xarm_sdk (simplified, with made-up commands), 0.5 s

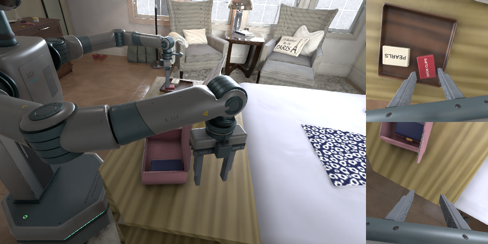R 761 -392 181, 0 0 -100, 98 21 0, 68. L 601 496 47, 0 0 -100, 7 -100 0, 57. Base. Camera 657 -763 641, 4 81 -59, 100 -2 4
right.set_servo_cartesian([760.8, -392.4, 181.3, 179.8, 0.2, 101.8])
right.set_gripper_position(449)
left.set_servo_cartesian([600.8, 496.2, 46.5, 179.9, -0.2, 4.0])
left.set_gripper_position(381)
base.move(0.0, 0.0, 0.0)

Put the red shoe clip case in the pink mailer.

right.set_servo_cartesian([760.9, -392.2, 181.4, 179.8, 0.2, 101.8])
left.set_servo_cartesian([603.6, 495.0, 25.2, 179.9, -0.1, 4.0])
base.move(0.0, 0.2, 0.0)
